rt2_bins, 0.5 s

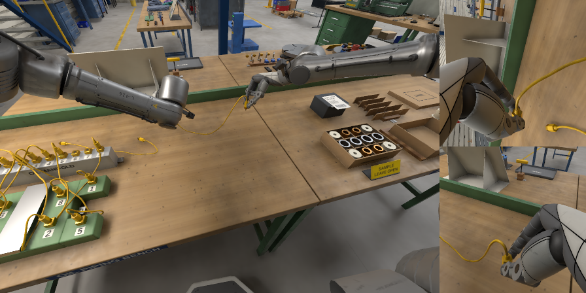R 689 -207 177, -13 50 -86, 97 24 -1, 1, tips 17 38 135, 17 63 136, 7 49 67, -11 47 60. L 722 162 124, 4 66 -75, -100 6 -1, 1, tips 16 -38 134, 18 -61 136, 7 -49 67, -11 -47 59. Base. Head -9 46. Camera 137 -14 536, 68 -10 -72, -15 -99 0

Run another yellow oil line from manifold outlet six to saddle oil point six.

0 128 184 150 128 128 128 255 128 128 128 128 128 128 128 128 128 128 128 128 105 163 199 57 131 128 255 130 122 124 129 133 124 128 128 128 128 128 128 128 128 128 128 128
